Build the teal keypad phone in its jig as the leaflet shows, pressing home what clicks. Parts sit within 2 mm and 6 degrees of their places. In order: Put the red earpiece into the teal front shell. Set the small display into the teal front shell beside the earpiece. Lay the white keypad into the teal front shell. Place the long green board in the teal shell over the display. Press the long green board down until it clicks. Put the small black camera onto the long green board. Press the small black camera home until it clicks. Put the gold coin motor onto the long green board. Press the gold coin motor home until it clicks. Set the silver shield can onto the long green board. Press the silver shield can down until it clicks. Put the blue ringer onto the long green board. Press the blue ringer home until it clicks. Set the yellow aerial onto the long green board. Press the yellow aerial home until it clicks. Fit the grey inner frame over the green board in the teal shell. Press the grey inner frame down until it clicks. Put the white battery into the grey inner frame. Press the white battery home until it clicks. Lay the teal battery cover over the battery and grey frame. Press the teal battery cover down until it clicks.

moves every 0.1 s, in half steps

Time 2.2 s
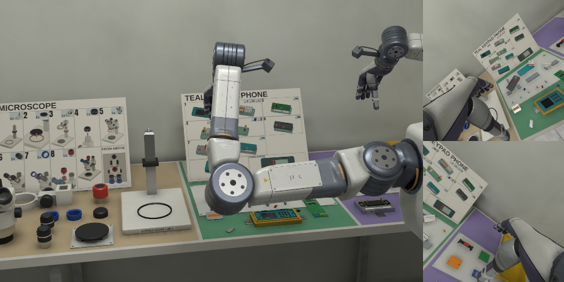C520 R619616666500600500483500598096t515488623i521606624m504606625r487607622l472604602e705585638 L509613602500600500517500401096t515512623i521394624m504394625r487393622l472396602e508624522

hold
R500496500 L500496500
R500488500e500488500 L500488500e500488500
R500476500e500476500 L500476500e501476499
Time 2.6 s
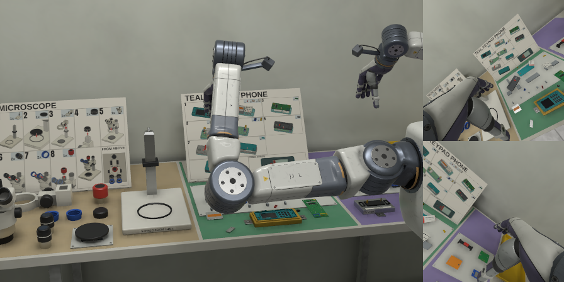C520 R619614666500600500483500598096t515488623i521606624m504606625r487607622l472604602e705584638 L509611602500600500517500401096t515512623i521394624m504394625r487393622l472396602e508623522

R500464500e500464500 L500464500e501464499
R500454500e500458500 L501454499e500458503
R500444500e499450499 L500444500e498450507
R500448500e499450499 L500446500e499450504
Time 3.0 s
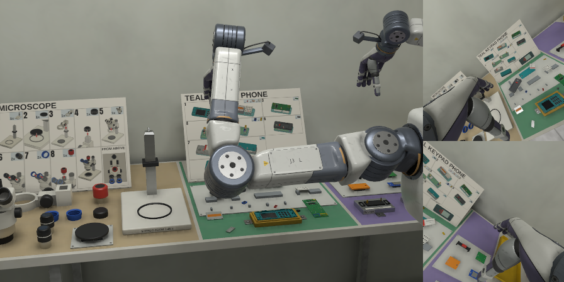C520 R619604666500600500483500598096t515488623i521606624m504606625r487607622l472604602e705575637 L509601602500600500517500401096t515512623i521394624m504394625r487393622l472396602e508615523

R500454500e500454500 L500454500e500454500
R500458500e500456500 L500458500e500456497
R500456500e500456500 L500456500e500456500
R500456500e500456500 L500456500e500456500
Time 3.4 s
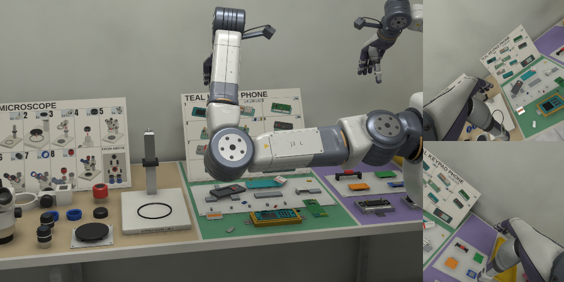C520 R619596666500600500483500598096t515488623i521606624m504606625r487607622l472604602e705566637 L509593601500600500517500401096t515512623i521394624m504394625r487393622l472396602e508605523

R500456500e500456500 L500456500e500456500
R500456500e500456500 L500456500e500456500
R500460500e500458500 L500460500e500458500
R500458500e500458500 L500460500e500458500
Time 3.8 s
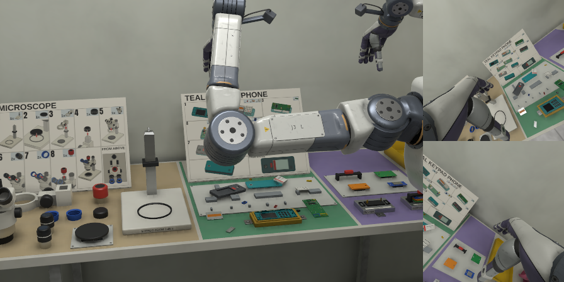C520 R619586666500600500483500598096t515488623i521606624m504606625r487607622l472604602e705557637 L509583601500600500517500401096t515512623i521394624m504394625r487393622l472396602e508596523

R500460500e500458500 L500460500e500458500
R500458500e500458500 L500458500e500458500
R500458500e500458500 L500456500e500456500
R500458500e500458500 L500458500e500458500
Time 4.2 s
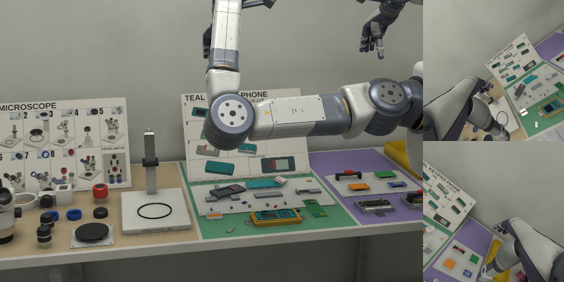C520 R619577666500600500483500598096t515488623i521606624m504606625r487607622l472604602e705548637 L509574601500600500517500401096t515512623i521394624m504394625r487393622l472396602e508587523

R500458500e500458500 L500460500e500458500
R500462500e501460501 L500462500e500460497
R500472500e503464503 L500472500e502464493
R500486500 L500484500e502478493
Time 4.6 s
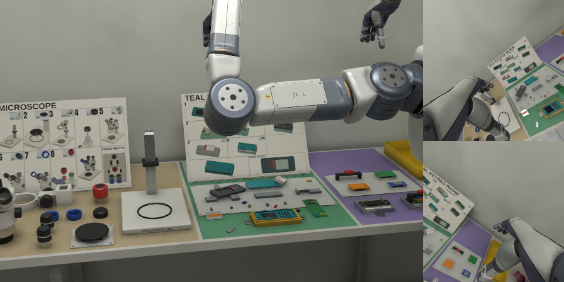C520 R619571666500600500483500598096t515488623i521606624m504606625r487607622l472604602e705540638 L509567602500600500517500401096t515512623i521394624m504394625r487393622l472396602e508579522

hold
R500500500
hold
hold
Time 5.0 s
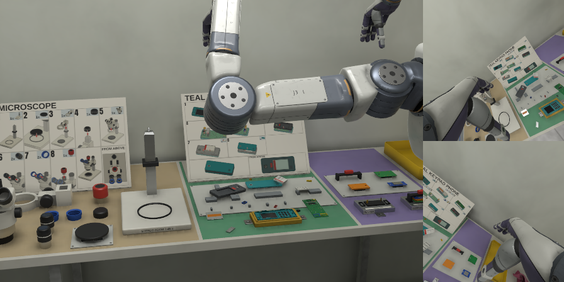C520 R619570666500600500483500598096t515488623i521606624m504606625r487607622l472604602e705539638 L509567602500600500517500401096t515512623i521394624m504394625r487393622l472396602e508578522

hold
B500503500
L500500500 B500512500
B500526500
B500540500
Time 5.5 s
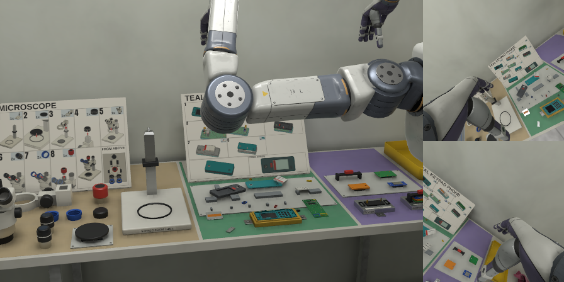C520 R617570666499600500483500598096t515488623i521606624m504606625r487607622l472604602e701539637 L507566601500600500517500401096t515512623i521394624m504394625r487393622l472396602e504578521

B501551500
B501559500
B500564500
B500566500
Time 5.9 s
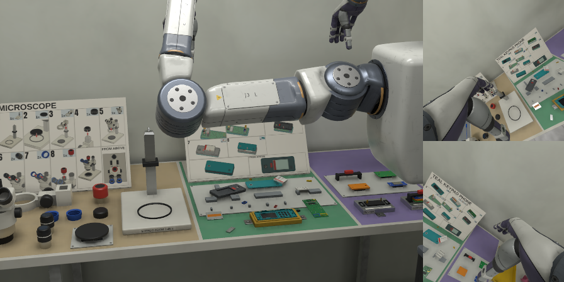C520 R591570662500600500483500598096t515488623i521606624m504606625r487607622l472604602e678539633 L481567597500600500517500401096t515512623i521394624m504394625r487393622l472396602e481578517

B500562500
B500556500
B501548500
B501537500
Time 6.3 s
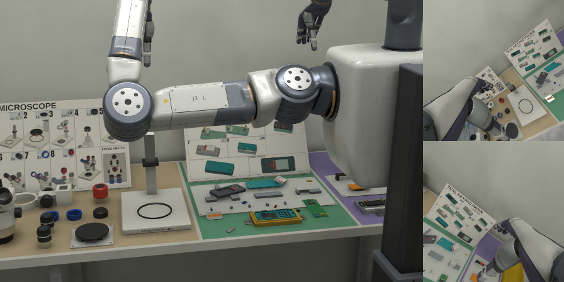C520 R567570657500600500483500598096t515488623i521606624m504606625r487607622l472604602e654539629 L456567593500600500517500401096t515512623i521394624m504394625r487393622l472396602e457578513

B500523500
B500510500
hold
hold
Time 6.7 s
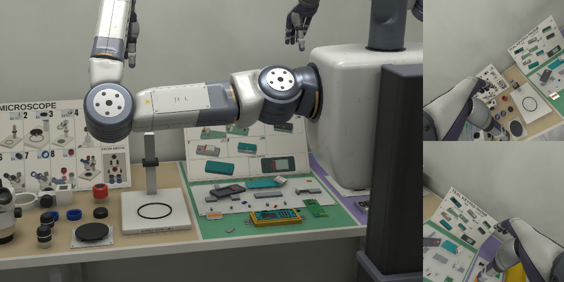C520 R561570656500600500483500598096t515488623i521606624m504606625r487607622l472604602e648539628 L451567592500600500517500401096t515512623i521394624m504394625r487393622l472396602e451578512

hold
hold
hold
hold
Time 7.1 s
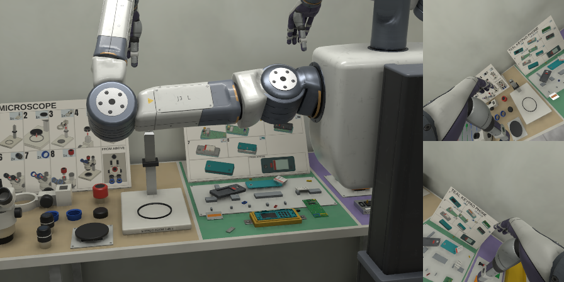C520 R561570657500600500483500598096t515488623i521606624m504606625r487607622l472604602e648539628 L451567592500600500517500401096t515512623i521394624m504394625r487393622l472396602e451578512

hold
hold
hold
hold
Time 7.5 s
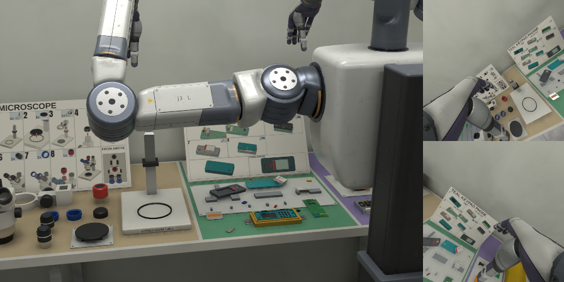C520 R562570657500600500483500598096t515488623i521606624m504606625r487607622l472604602e648539628 L451567592500600500517500401096t515512623i521394624m504394625r487393622l472396602e451578512

Lm500501500
Li498500500m500515500r500508501l500501501
Li496500500m500547485r500538496l502520507
Li495500500m501555465r502563471l505552498
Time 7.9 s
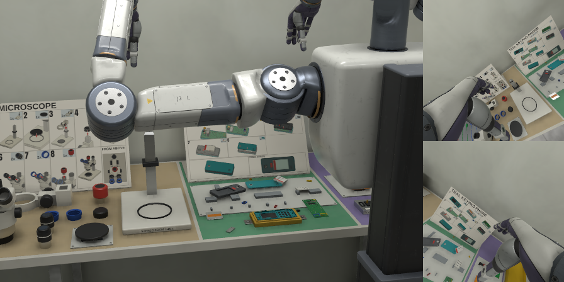C520 R561570657500600500483500598096t515488623i521606624m504606625r487607622l472604602e648539628 L451567592500600500517500401093t515512623i519394624m504413624r487406623l472400605e451578512

Lm502543453r502554450l507563471
Li498500500m502518464r503528451l505542452
hold
Lm501501494l500500482
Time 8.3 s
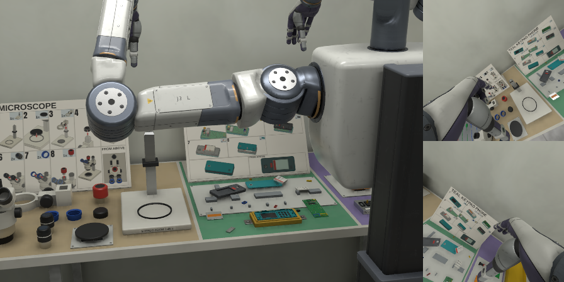C520 R561570657500600500483500598096t515488623i521606624m504606625r487607622l472604602e648539628 L451567592500600500517500401072t515512623i516395624m506456576r490460569l478462565e451578512

Lr500499497
L510508504t500489501i500511501r500500498l501500498
L525524509r500500499
L544542516t500487501i500513500
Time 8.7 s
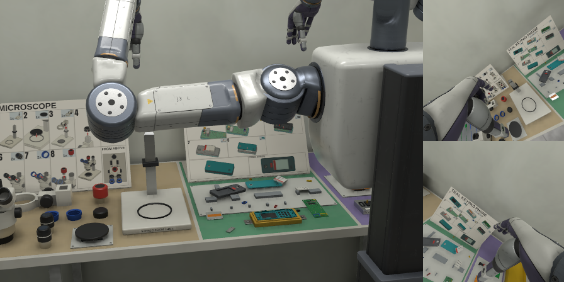C520 R561570657500600500483500598096t515488623i521606624m504606625r487607622l472604602e648539628 L453569593500600500517500401059t515504624i516404625m507456575r490460566l479461560e451579512

L558554522t500490496i499513489
L552548519t500488490i500514484e503516497
L527526510t501487483i501511484
Lt501491486i502510492
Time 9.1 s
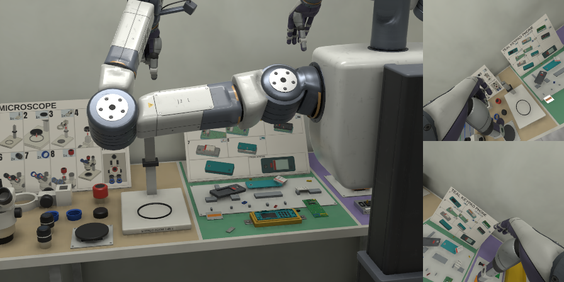C520 R562570657500600500483500598096t515488623i521606624m504606625r487607622l472604602e648539628 L463577596500600500517500401035t516489615i516421610m507456575r490460566l479461560e451581511

Lt501489491i502510497
Lt500489497i501511500
Lt501490499i500505500
L500502500i500501500
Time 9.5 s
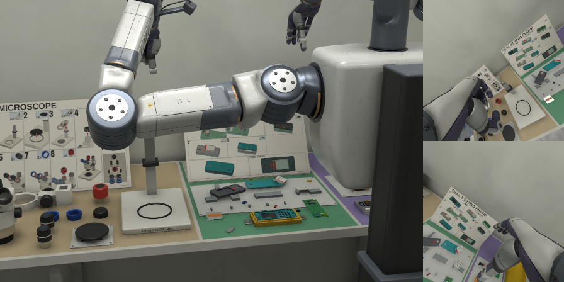C520 R561570657500600500483500598096t515488623i521606624m504606625r487607622l472604602e648539628 L463578596500600500517500401019t517477607i517432608m507456575r490460566l479461560e451581511

L497508500500498500500t500495498i501508497m500500498r500500498l500500498
L492516500499496499500t499502500i500502500m499500500r500499500l500500499
L487524498496494499500t500499500
L483530497496492499500t501496499i501504499m500501500r499500500e503520494
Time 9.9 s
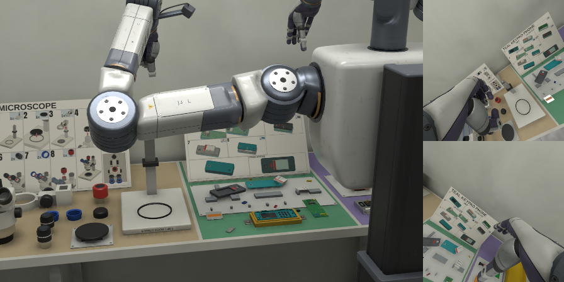C520 R561570657500600500483500598096t515488623i521606624m504606625r487607622l472604602e648539628 L461580596501600499519499402013t517474606i518435607m506456574r490459566l479461559e452583509

L482538498496490499500t501500500i500499500e504524496
L482546498496488499500t501500500m501500500r500501500l500500501e506530494
L482554498493488498500t500501501m500500501r500500501e506528492
L480564497493486498500e509534492
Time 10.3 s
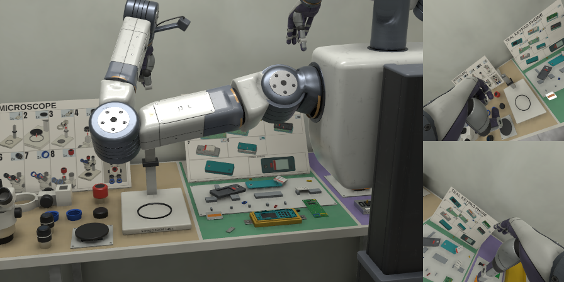C520 R561570657500600500483500598096t515488623i521606624m504606625r487607622l472604602e648539628 L457590595502600495527495404011t518472606i518435607m507457574r490460566l479461560e453588508

L483570500493486496500e510538493
L487576501493488496500e511542495
L494584503492488497500e513546496
L501588504492490497500e514548500
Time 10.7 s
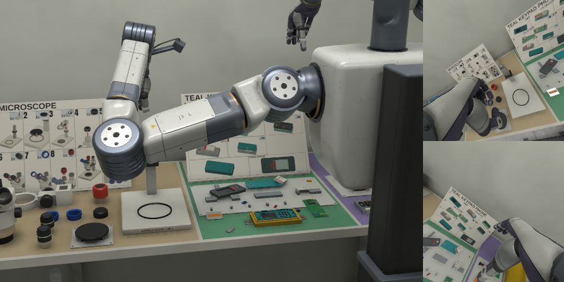C520 R561570657500600500483500598096t515488623i521606624m504606625r487607622l472604602e648539628 L455606595506599490536489407011t518471607i518435607m506457574r490460566l479461560e455597507

L510592510492492494500e517556506
L518594513492494494500e518560510
L529596519493496496500e520560515
L541594522494498497500e522560520
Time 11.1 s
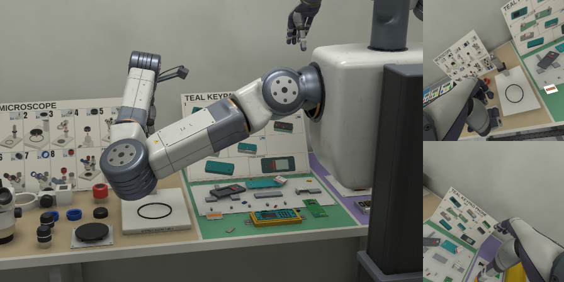C520 R561570657500600500483500598096t515488623i521606624m504606625r487607622l472604602e648539628 L458625598510598484539482410011t518471607i518435607m506457574r490460566l479461560e459608509

L555592528494500497500e524562525
L564586532494504497500e525560532
L576582538497508497500e528560537
L584572541500510497500e527556540
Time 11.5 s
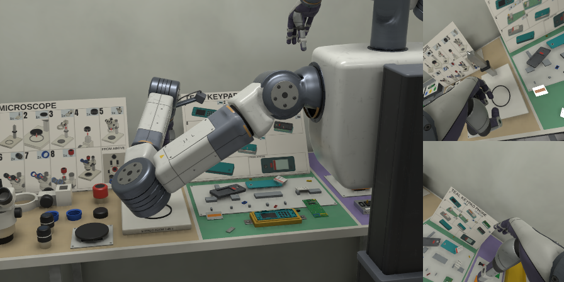C520 R561570657500600500483500598096t515488623i521606624m504606625r487607622l472604602e648539628 L471643604512597480537477410011t518471607i518435607m506457574r490460566l479461560e464621515

L592564544501512499500e529554544
L598554544503514500500e530550549
L604546545506516500500
L608536543506518500500
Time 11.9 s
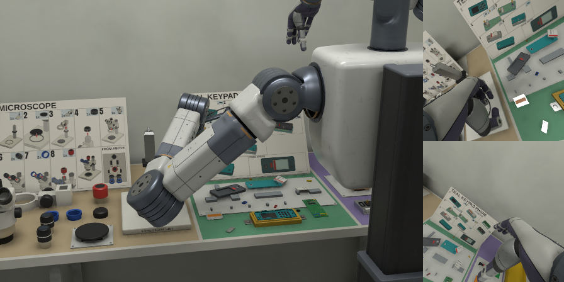C520 R561570657500600500483500598096t515488623i521606624m504606625r487607622l472604602e648539628 L491655613510598481528479406011t518471607i518435607m506457574r490460566l479461560e470631525

L611526540507520502500
L608518538510520502500e530530554
L604512533510520502500e526522550
L603506529511520503500e524518551
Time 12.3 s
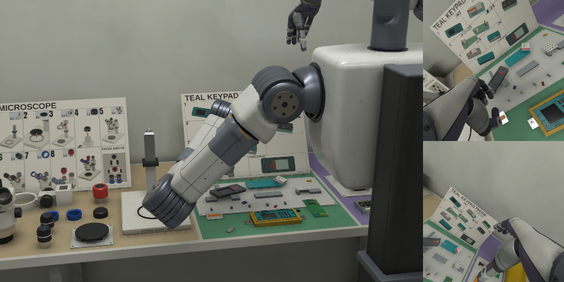C520 R561570657500600500483500598096t515488623i521606624m504606625r487607622l472604602e648539628 L514659622506599485514485402011t518471607i518435607m506457574r490460566l479461560e476638537

L596500525511520503500e524516549
L587496519511518503500e523512544
L582494516510516502500e523510541
L572494511510514502500e519508537
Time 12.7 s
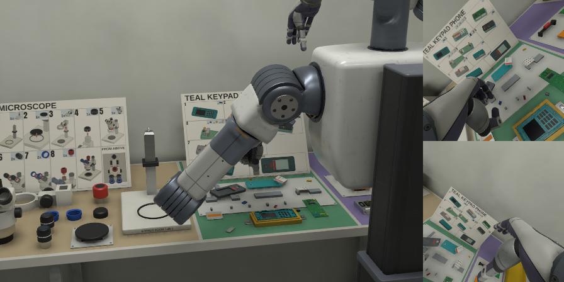C520 R561570657500600500483500598096t515488623i521606624m504606625r487607622l472604602e648539628 L532659626502600492502492400011t518471607i518435607m506457574r490460566l479461560e481640547

L562492510510514502500e516506531
L551492507510512502500e514504526
L540494504507510502500e509502521
L530496502506506500500e507500516
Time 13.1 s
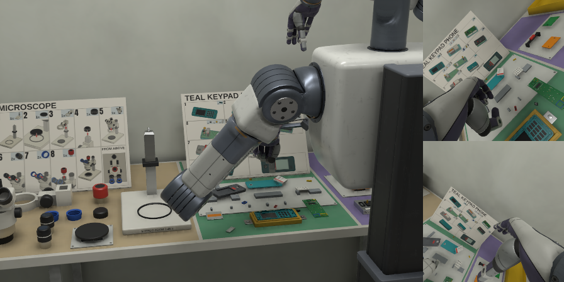C520 R561570657500600500483500598096t515488623i521606624m504606625r487607622l472604602e648539628 L543657628500600499493499400011t518471607i518435607m506457574r490460566l479461560e484641553

L520496500503504500500
L510498502
L503500500
hold
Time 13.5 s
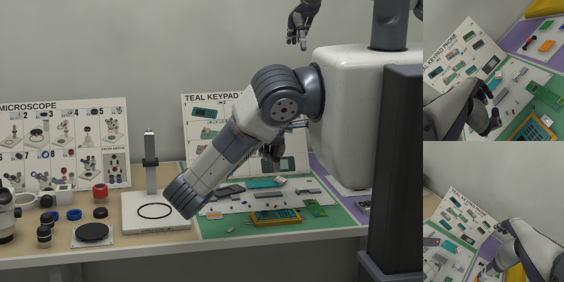C520 R561570657500600500483500598096t515488623i521606624m504606625r487607622l472604602e648539628 L546657628500600500491500400011t518471607i518435607m506457574r490460566l479461560e485642555

hold
L499516499500492500500t500497499i500502499r500500499
L499530499500482500500t501490496i502509496m500500498r500500498l500500498
L499538499500468500500t500496499i500503499m500500499r500500499l500500499
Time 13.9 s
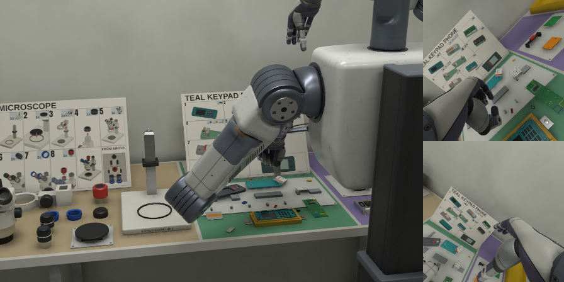C520 R561570657500600500483500598096t515488623i521606624m504606625r487607622l472604602e648539628 L546660628500600500497500400006t518468605i518437606m506457574r490460566l479461560e487643553

L500536500500458500500t501489495i502509496m500500498r500500498l500500498
L499536499500452500500t500501501i500500501m500500501r500500501l501500501
L500536497500450500500t500494498i501508498m500500498r500499498l501500499
L499536499500450500500t499506504i498495504m500499502r500500501l501500501
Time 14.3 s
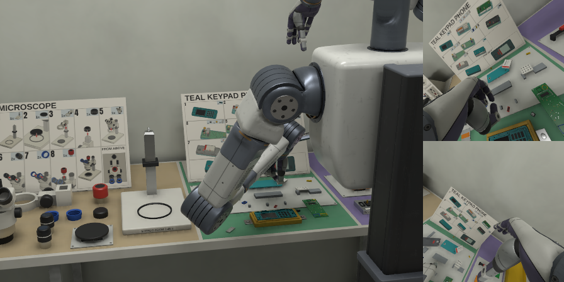C520 R561570657500600500483500598096t515488623i521606624m504606625r487607622l472604602e648539628 L546668628500600500533500406000t518462604i519444605m506457572r490460564l479461558e496649551

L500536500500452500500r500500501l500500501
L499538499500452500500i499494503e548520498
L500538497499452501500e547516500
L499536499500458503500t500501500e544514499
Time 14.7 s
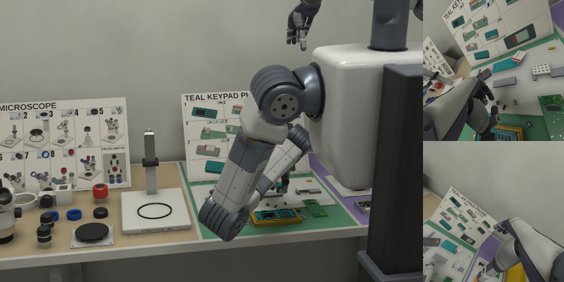C520 R561570657500600500483500598096t515488623i521606624m504606625r487607622l472604602e648539628 L546676627501600500563499423005t517467607i518439608m506456575r490460566l479461560e506654550

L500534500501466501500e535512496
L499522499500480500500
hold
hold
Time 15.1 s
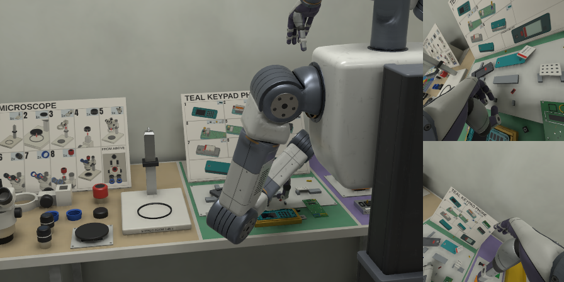C520 R561570657500600500483500598096t515488623i521606624m504606625r487607622l472604602e648539628 L545680627500600500572500431005t517467606i518438608m506456575r490460566l479461560e511655549

hold
hold
L508506514506488494500
L515510530513476490500
L520512536514472489500
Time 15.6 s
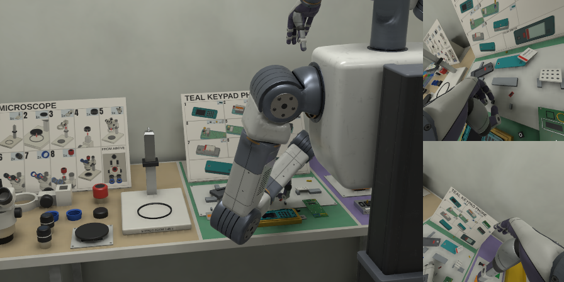C520 R561570657500600500483500598096t515488623i521606624m504606625r487607622l472604602e648539628 L547681630504600504578500437005t517467606i518438608m506456575r490460566l479461560e514656550

L520512536516472490500
L520512536517470489500
L518514533516472490500
L512518521511482495500
